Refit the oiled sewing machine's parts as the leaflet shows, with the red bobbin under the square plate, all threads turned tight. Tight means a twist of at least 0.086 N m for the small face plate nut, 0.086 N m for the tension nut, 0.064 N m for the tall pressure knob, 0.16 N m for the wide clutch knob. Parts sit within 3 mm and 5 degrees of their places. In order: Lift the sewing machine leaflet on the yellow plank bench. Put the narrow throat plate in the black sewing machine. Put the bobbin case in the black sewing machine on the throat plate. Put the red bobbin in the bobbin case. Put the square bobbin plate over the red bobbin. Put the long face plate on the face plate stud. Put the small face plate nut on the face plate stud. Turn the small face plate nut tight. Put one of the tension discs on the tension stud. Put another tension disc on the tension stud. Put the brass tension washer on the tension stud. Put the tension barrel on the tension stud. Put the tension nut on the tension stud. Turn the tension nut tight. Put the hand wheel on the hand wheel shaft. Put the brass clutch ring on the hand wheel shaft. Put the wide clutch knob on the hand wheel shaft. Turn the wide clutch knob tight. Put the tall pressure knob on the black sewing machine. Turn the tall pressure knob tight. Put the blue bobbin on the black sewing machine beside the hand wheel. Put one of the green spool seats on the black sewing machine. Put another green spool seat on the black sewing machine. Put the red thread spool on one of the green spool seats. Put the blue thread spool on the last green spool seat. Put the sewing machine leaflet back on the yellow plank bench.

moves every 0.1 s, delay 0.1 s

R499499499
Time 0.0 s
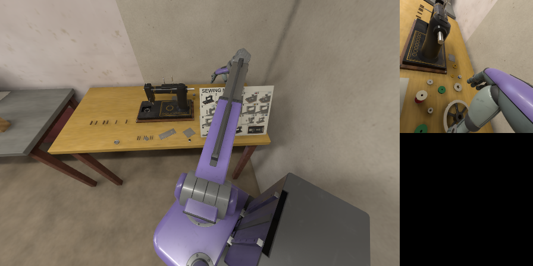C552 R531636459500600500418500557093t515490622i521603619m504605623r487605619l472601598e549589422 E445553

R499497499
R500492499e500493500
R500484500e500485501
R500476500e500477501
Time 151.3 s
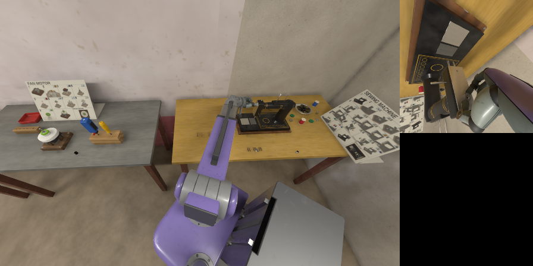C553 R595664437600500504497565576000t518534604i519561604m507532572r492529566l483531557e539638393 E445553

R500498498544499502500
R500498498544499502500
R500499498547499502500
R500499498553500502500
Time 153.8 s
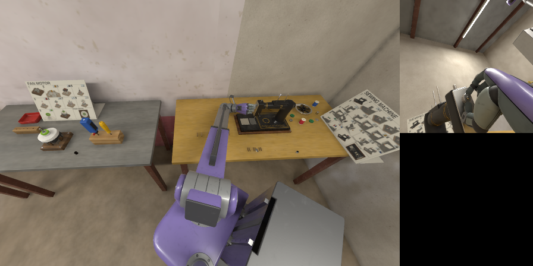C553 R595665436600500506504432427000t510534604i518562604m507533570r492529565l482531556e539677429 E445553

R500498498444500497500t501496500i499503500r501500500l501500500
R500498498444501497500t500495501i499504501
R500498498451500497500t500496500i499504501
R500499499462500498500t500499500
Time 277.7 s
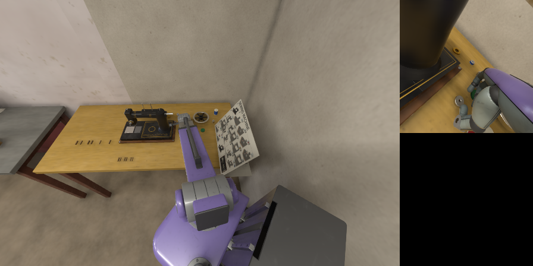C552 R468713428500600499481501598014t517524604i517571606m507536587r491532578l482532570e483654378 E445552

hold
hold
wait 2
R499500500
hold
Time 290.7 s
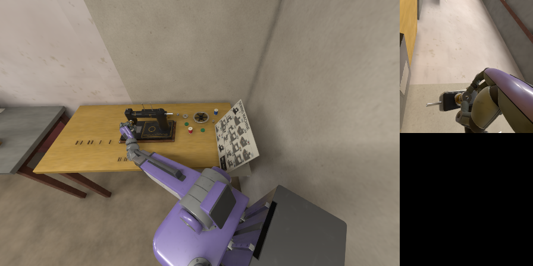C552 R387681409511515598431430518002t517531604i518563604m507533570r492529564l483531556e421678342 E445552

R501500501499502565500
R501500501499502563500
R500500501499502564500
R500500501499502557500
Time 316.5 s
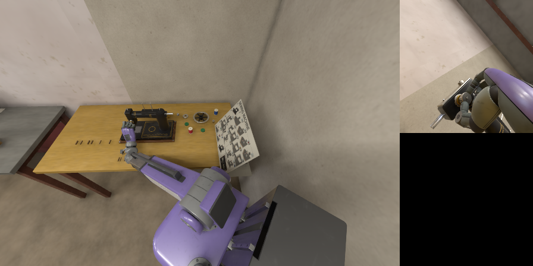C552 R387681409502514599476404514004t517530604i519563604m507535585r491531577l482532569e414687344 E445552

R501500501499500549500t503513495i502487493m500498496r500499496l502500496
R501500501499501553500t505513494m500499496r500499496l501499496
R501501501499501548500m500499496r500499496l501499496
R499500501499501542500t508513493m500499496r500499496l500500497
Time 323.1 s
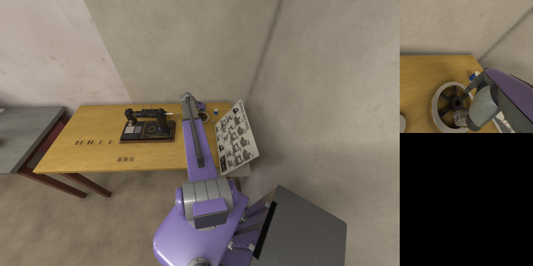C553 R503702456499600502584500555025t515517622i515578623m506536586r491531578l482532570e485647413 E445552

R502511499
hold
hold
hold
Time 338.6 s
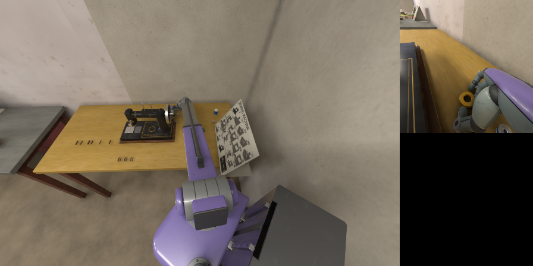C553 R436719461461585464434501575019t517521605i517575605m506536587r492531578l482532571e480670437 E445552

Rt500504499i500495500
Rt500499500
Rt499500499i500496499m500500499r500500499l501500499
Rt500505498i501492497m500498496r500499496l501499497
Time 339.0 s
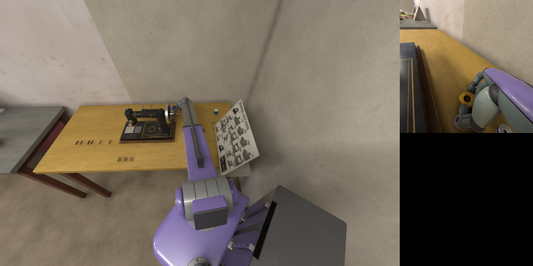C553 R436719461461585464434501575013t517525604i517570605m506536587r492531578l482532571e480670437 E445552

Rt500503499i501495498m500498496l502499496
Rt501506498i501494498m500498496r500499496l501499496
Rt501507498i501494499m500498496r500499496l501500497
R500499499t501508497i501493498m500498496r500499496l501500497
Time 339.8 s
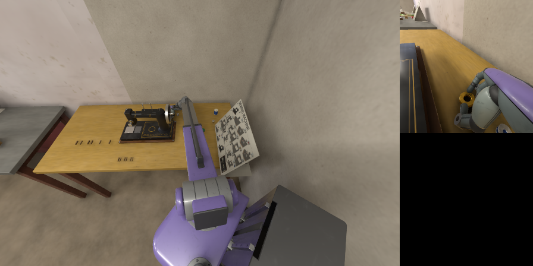C553 R436718461461585464434501575008t517527604i518568605m506532577r492529570l483531562e480670437 E445552

R500487499t500504498i501493497m501500496r500499496l501500497
R500487500r500500496
R500489500m500500497l500500498
R500492500t500504499m500500497r499500497
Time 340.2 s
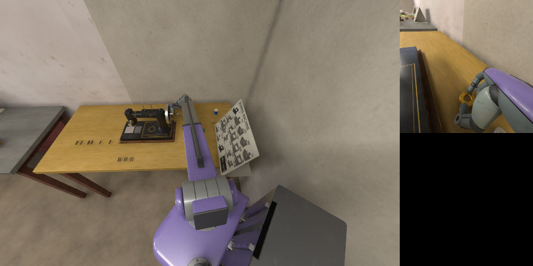C553 R436714461461585464434502575008t518527604i517568605m507532573r492528566l483531558e480666437 E445552

hold
hold
hold
R501489499499500501500
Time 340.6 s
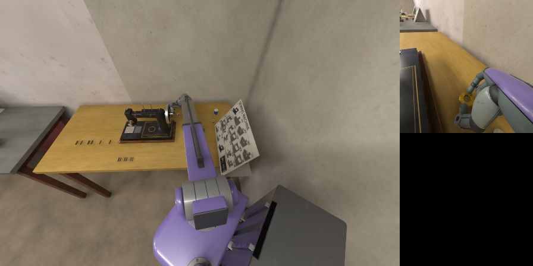C553 R436712461461585464434502575008t518527605i518567605m507532570r492528564l483530557e480664437 E445552

R503479498498501503500
R512472495493505510500
R522472490487509518500
R530473485484512526500t500505498i501493497r500501499
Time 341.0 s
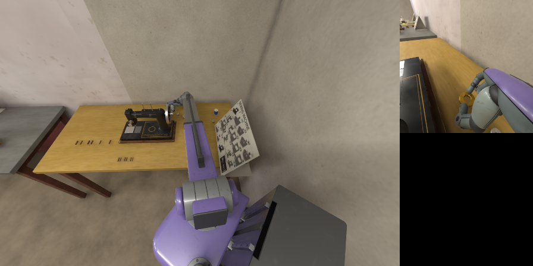C553 R438705460453579461437501577008t518527605i518567605m507532570r492528564l483530557e483661436 E445552

R532474479485514530500t500506497i502492496
R531474473487515531500t500508497i502490496
R530473467488516532500t500509497i502489495
R528472464490515533500t501510496i502488494
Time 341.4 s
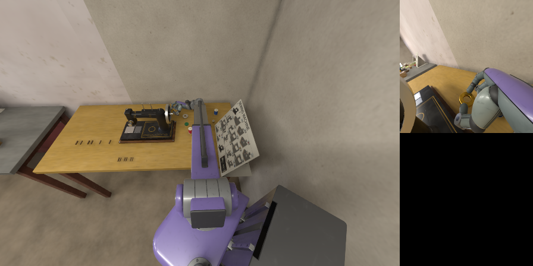C553 R449693451420546461454494588008t517527605i518567605m507532570r492529564l483530557e502666426 E445552

R528472463491514534500t501511495i502487493
R526473462492514534500
R523474462494513534500
R519476462496512535500
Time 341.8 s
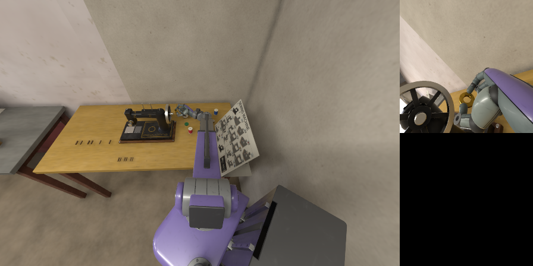C553 R459681438403502476476489597008t518526605i518567605m507532570r492529564l483530557e512675404 E445552

R515479465498511535500
R511484468500510534500
R506489473502509530500
R495495482502506520500
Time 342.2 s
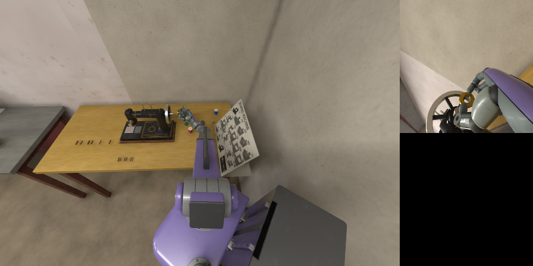C552 R465671425410458491497484599008t518526605i518567605m507532570r492529564l483530557e509685384 E445552

R485498491501503510500
R486499497t499510496i502489495m500500499
R493500499500500501500t499506497i502492496r500500498
Rt499505498i501494497
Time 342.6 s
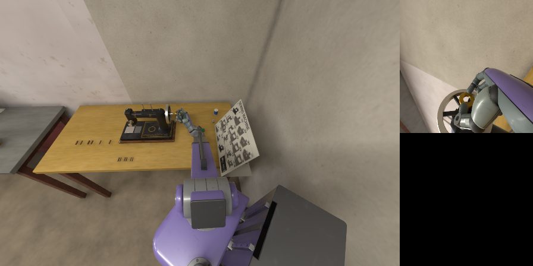C552 R461670422416447494504483598008t518526605i518567605m507532570r492529564l483530557e501690378 E445552

hold
hold
R494499500500499499500
R489499500
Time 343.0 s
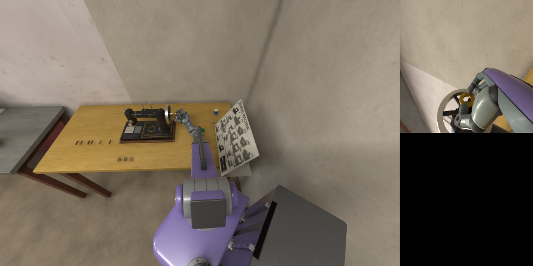C552 R461670422416446494504483598008t517526605i518567605m507532569r492529563l483530556e501690378 E445552

R488500500501499499500
R491500499
hold
R498499499
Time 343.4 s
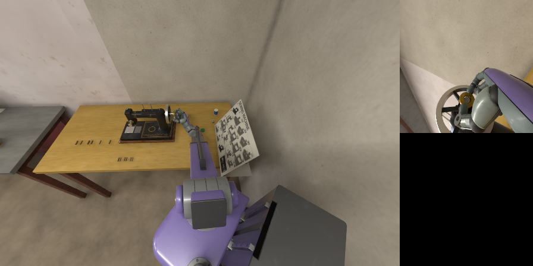C552 R456670422415447492502482598008t517526605i518567605m507532569r492529563l483530556e498690379 E445552

hold
hold
R495499500
R490499500
R488500499
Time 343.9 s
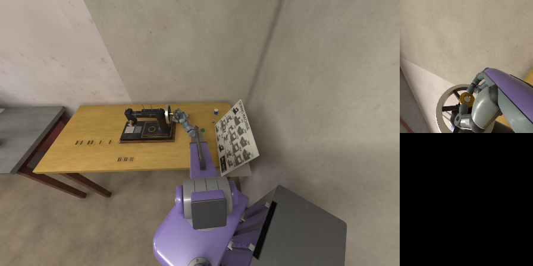C552 R455670422415447492502482598008t517526605i518567605m507532569r492529563l483530556e497690379 E445552

R491500499
hold
hold
R499499500
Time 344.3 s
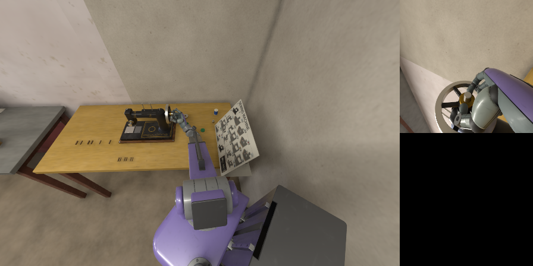C552 R452670422415447492502482598008t517526605i518567605m507532569r492529563l483530556e494690379 E445552

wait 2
Rt500502499i501496498r500500499
R500500500499500500500t500500501i500500501r499500500
Rt500499500i500501500r499500500
Rr500500499
R499499499t500498500i500502500r500500499
Ri499502500
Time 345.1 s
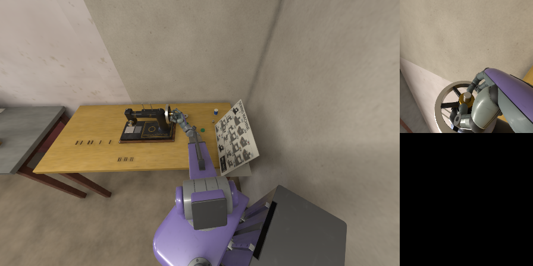C552 R452670422415447493502483598009t518526605i518567605m507532569r492528564l483530556e494690379 E445552

Rt499495500i499506500m500500501r500500501l500500501
Rt499497500i499507500m499501508r500501506l500501505
Rm499501511l500499507
Ri500501500m499502511r499503507l500501507
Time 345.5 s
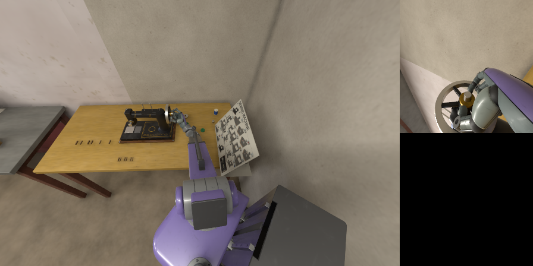C552 R452670422415447493502483598016t517522605i517573605m507532572r492529566l482531558e494690378 E445552

R501499500t500500499m500503509r499501507
R506499500m500503506r499501507l500501502
R512500500m500502504l500501502
R516500500l500501506
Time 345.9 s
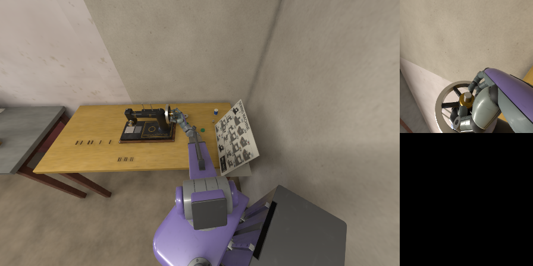C552 R453670422415447493502483598018t517522605i517574605m506535585r491530575l482531565e495690378 E445552

R516500500
R511499500
R505499500
R501499500501500500500
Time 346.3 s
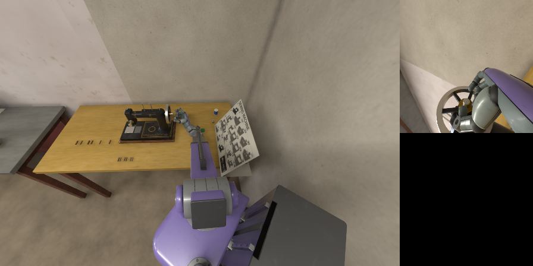C552 R458670422415447493502483599018t517522605i517574605m506536586r491531578l482532570e499690378 E445552

hold
hold
Ri500500501
Rt500496505i500505507m499504508
Rt501487513i501516514m498517524
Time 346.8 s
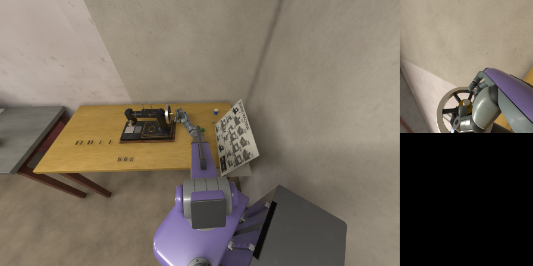C552 R459670422415448493502482598019t517522605i517575606m506536587r491531578l482532570e500690379 E445552

Rt500477516i505524512m499545534
Rt496475511i506522506m501555527
Rt499483505i505512501m500551514
Rt501490501i503505500m502530502
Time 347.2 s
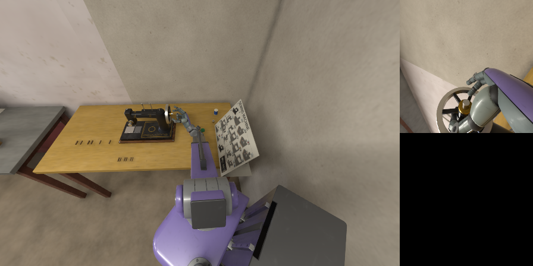C552 R459670422415448493502482598082t515496622i522601620m505585624r491531578l482532570e500690379 E445552

Rt502496500m501513499
Rt499498500
R501501501500500498500t498503500i500498501m500498500
R503503505500499492500t498507500i500495502m500493500
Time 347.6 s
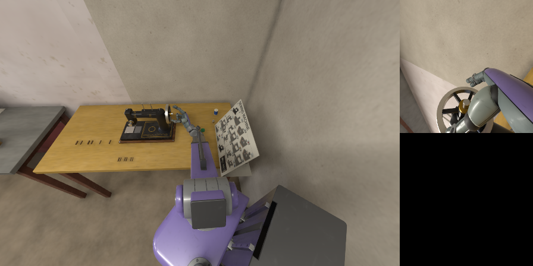C552 R459670422415448493502482598093t516490622i524603619m506605623r491531578l482532570e500690379 E445552

R506505510501498484500t499509500i500492503m500490500
R509509516501497475500t500510499i500490502m500490499
R510512521502496468500t500510499i500490502m500490499
R510514524504496464500t500510500i500491501m500489500
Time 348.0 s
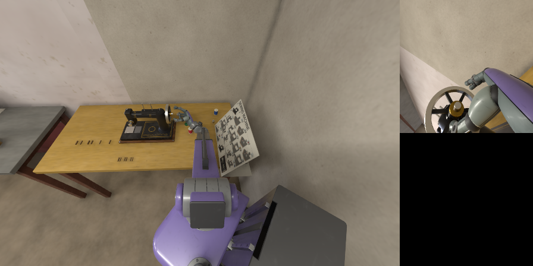C552 R461674427405470489495482598076t515502622i524593622m506593623r491531578l482532570e506686383 E445552

R509514525505496462500t500509500i500491501m500495500
R507515525506496461500m500495500
R507514524508496461500t499500500m500497500
R506514524509496462500t500499500
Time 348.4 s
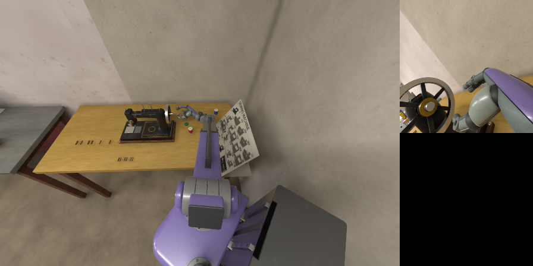C553 R464682436404521483479482596057t515512622i524583623m506585623r491531578l482532570e516672394 E445552

R505514524509495462500t500501500
R503515524510495462500t500504500i500499500m500497500
R502515524511494462500t500499500i500502500m500499500
R502516523512493464500t500502500i500501500m500499500
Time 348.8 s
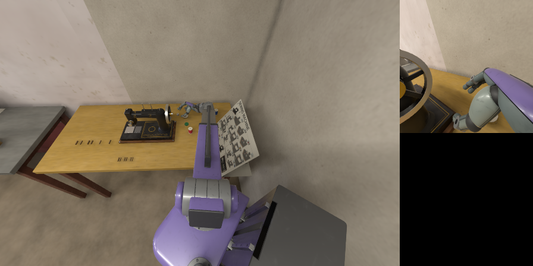C553 R467689446428567483464485592054t515513622i524582623m506582623r491531578l482532570e515657405 E445552

R502517523513491464500t500501500m500501500
R503519522514489465500t500501500i500499500
R502520522514487466500
R502522521513487469500
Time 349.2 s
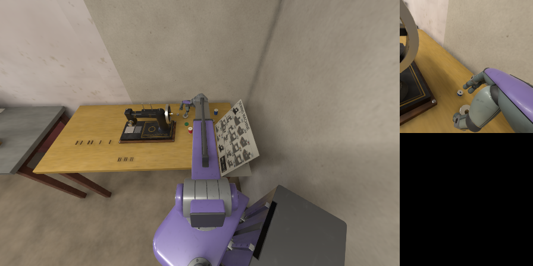C553 R470698455469595490446491584054t515513622i524583623m506582623r491531578l482532570e505649414 E445552

R502522517510489475500
R501523510506493485500
R500520503503497493500
R500513500
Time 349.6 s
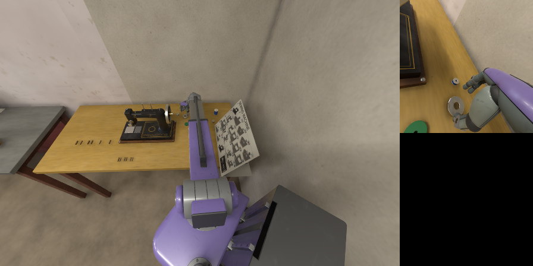C553 R471707462499600499434500575054t515513622i524583623m506582623r491531578l482532570e495650419 E445552

hold
hold
hold
R501504499
R501510499
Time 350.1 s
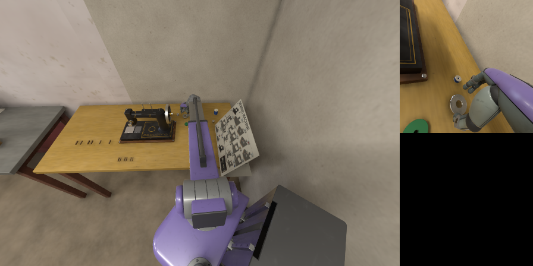C553 R471709462500600500434500575054t515513622i524583623m506582623r491531578l482532570e495653419 E445552

R501513500
R501511500
R500506499
R500502499
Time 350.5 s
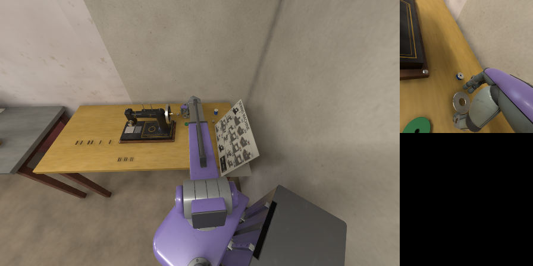C553 R472714462500600500434500575054t515513622i524583623m506582623r491531578l482532570e495657419 E445552

hold
hold
Rt500503500i500499500m500497500
Rt500506500i500496500m500493500
Rt500509500i500492500m500490500
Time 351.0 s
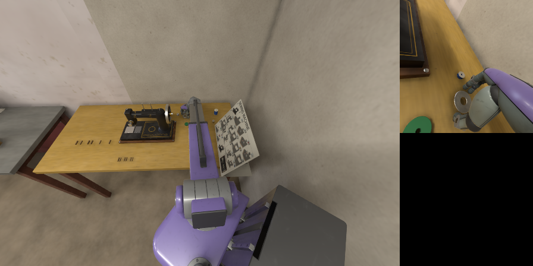C553 R472715462500600500434500575052t515515622i524582623m506581623r491531578l482532570e495658419 E445552

Rt500509500i500491500m500495500
Rt500495500i500492500m500495500
Rt500500499i500497500m500497499r500500499
Rt501509497i499495499m500494498r500499496l501500497
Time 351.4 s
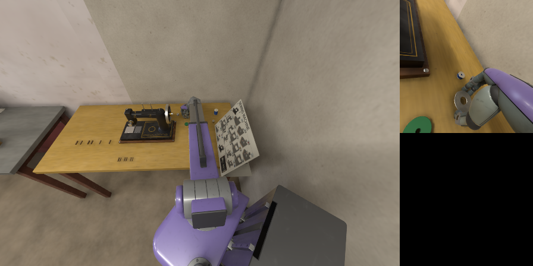C553 R472715462500600500434500575042t515516622i524574623m506573623r491531578l482532570e495658419 E445552

Rt502519496i499495499m500494498l502499496
R500497499t501517496r500499496
R500494499t501518496i499490499m500490498r500499496l501499496
R500491499i499489498r500499496l501499496
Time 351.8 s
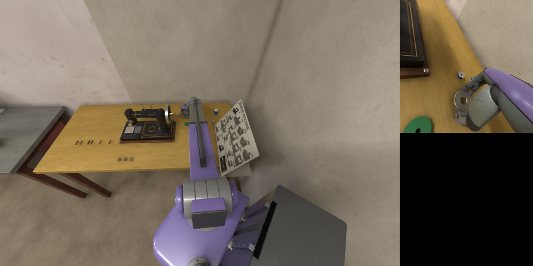C553 R472714462500600500434500575039t515520621i524574623m506573623r491530575l483531566e495658419 E445552

R500490499m500489497r500499496l501499496
R500488499t501518496r500499496l501500496
R500487500r500499496
R500488500i499491499r500499496l500500498
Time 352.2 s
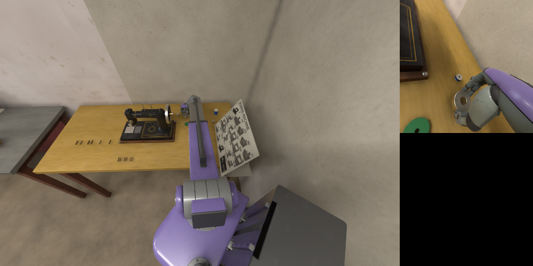C553 R472710462500600500434500575038t515519622i524573623m506572623r491529570l484530560e495655419 E445552

R500490500r500500496l500500498
hold
R500497499r500500496l500501499
hold
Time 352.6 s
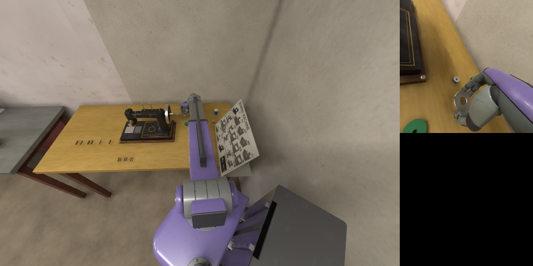C553 R472708462500600500434500575038t515519622i524573623m506572623r492528566l483531557e495652419 E445552

hold
R500488498500500501500
R501476496500501504500
R503467486499505515500
R505467476497508526500
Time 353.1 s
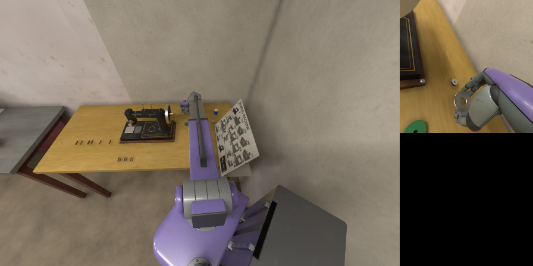C553 R472702461496600500435498576038t515519622i524573623m506572623r492528565l483531557e496648418 E445552

R506470469496509534500
R506473467496508538500
R506475467497506540500
R506477466498503541500
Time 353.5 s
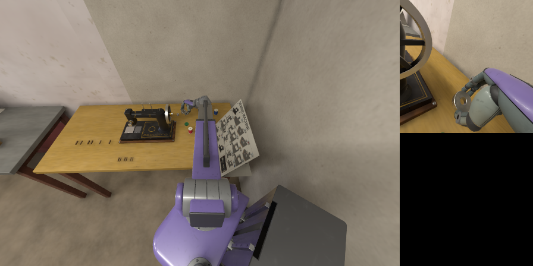C553 R472690449452588499451475583038t515519622i524573623m506572623r492528565l483531557e509648406 E445552

R505478466499501541500
R504479466501500541500
R503480466503499541500
R501480467505498540500
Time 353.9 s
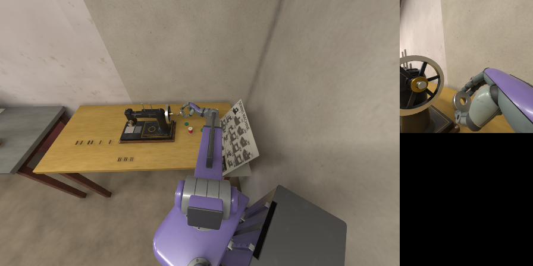C553 R472680436413550500473453584038t515519622i524573623m506572623r492528565l483531557e521660393 E445552

R497482468507497537500
R492485471508498533500
R483490480506498523500t503519495r500501498
R478496490503499511500
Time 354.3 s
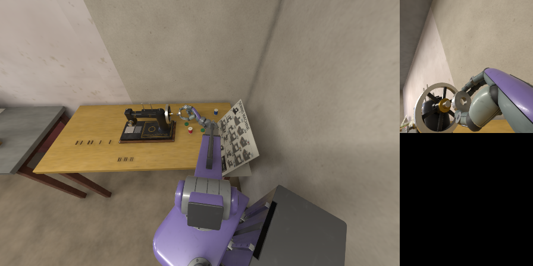C552 R470671424400505501497437578038t515519622i524573623m506572623r492528565l483531557e519675384 E445552

R483499497501499503500
hold
hold
hold
hold
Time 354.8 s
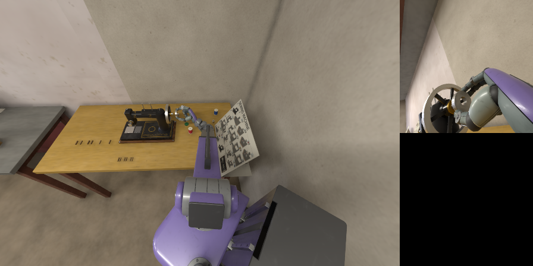C552 R465671423400500500500436577038t516519622i524573623m506572623r492529564l483531556e513679383 E445552

R493500499500499500500
R487501499
R486501499500499500500
R490500499
hold
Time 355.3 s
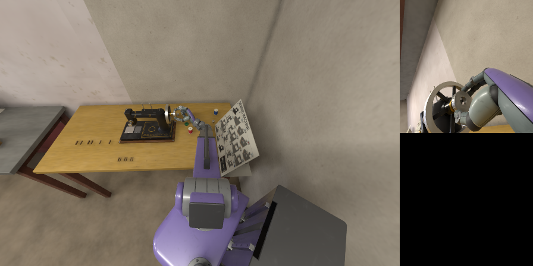C552 R461671423400500499499436577038t516519622i524573623m506572623r492529564l483531556e510679383 E445552

hold
hold
R496499500
R492499500
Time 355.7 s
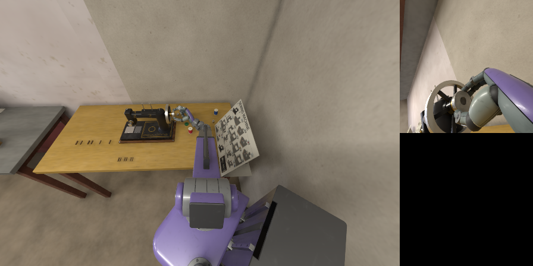C552 R460671423400500499499436577038t516519622i524573623m506572623r492529564l483531556e509679383 E445552

R493499499t501518496
hold
hold
R499500500495500499500
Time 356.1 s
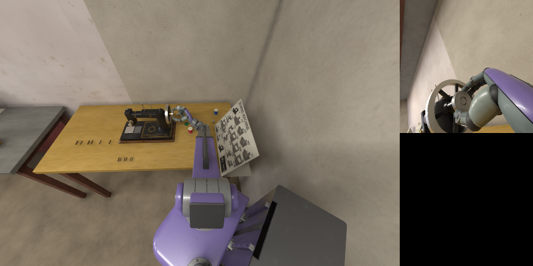C553 R458671423400500499499436577038t516519622i524573623m506572623r492529564l483531556e508679383 E445552

R499500500489500499500
R498499499478501497500
R498499499467502496500
R498499499455501494500
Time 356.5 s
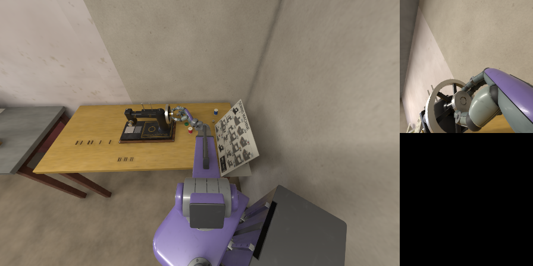C552 R458671423400502499498453588038t515519622i524573623m507572623r492529564l483531556e508676380 E445552

R498500500447501493500
R498500500442500493500
R498500500442500494500
R498500500442500496500
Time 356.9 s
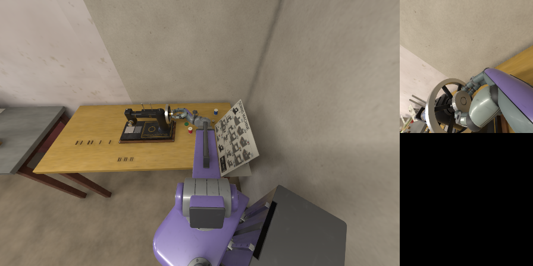C552 R458671423400507495497522597038t515519622i524573623m507572623r492529564l483531556e508658374 E445552

R498501499442500496500
R498501499440499497500
R498501499440499497500t503519496
R498501499441499497500
